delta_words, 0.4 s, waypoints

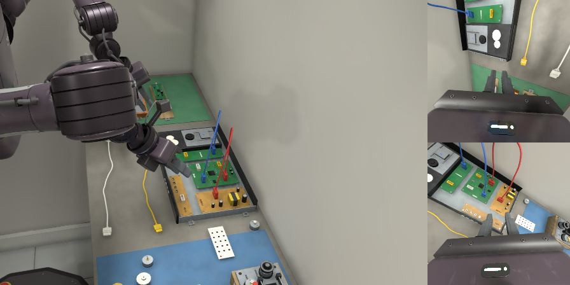R -29 651 772, 60 76 24, 68 -32 -66, 28. L -149 659 1067, 47 87 14, -84 49 -23, 13. Base. Camera 774, 4 59 81, 100 -7 0

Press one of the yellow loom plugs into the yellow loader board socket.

R left 7 down 2 near 45 tipnear 19 ccw 24 tipright 2 L left 6 down 31 near 15 tipaway 14 ccw 5 tipleft 16 open 10 B500500500
